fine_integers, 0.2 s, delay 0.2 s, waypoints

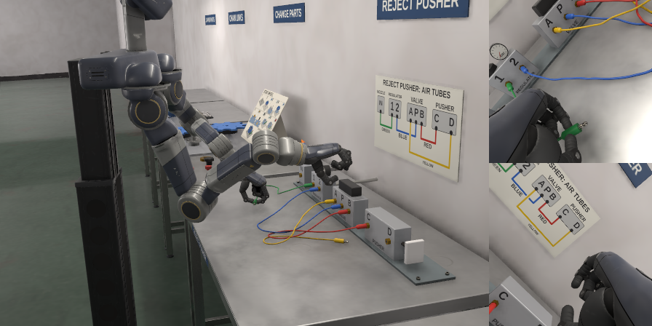R 591 -281 228, 61 1 -79, 75 31 58, 14, tips 17 26 106, 17 67 107, 6 44 75, -10 40 66, -22 39 59. L 374 134 17, 1 -2 -100, -98 18 -2, 0, tips 18 -37 105, 19 -57 107, 6 -44 64, -9 -41 57, -21 -40 52. Base. Camera 293 -1635 631, 3 97 -25, 100 -4 -4
59078,-28147,22763,14994,20749,5206,1420,1677,2630,10645,1721,6749,10735,621,4352,7450,-998,4014,6625,-2170,3898,5926,37446,13390,1708,20076,-24143,339,0,1758,-3669,10484,1875,-5705,10743,644,-4351,6440,-946,-4119,5705,-2125,-4012,5186,0,0,0

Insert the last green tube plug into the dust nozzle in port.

59030,-28195,22777,15094,20773,5232,1418,1688,2649,10584,1672,6754,10733,614,4371,7399,-970,4035,6604,-2143,3894,5961,38833,17475,4908,24146,-19240,2496,0,2154,-5908,9024,2368,-3419,9011,644,-4450,6283,-950,-4131,5669,-2135,-4135,5076,-10,-26,-1
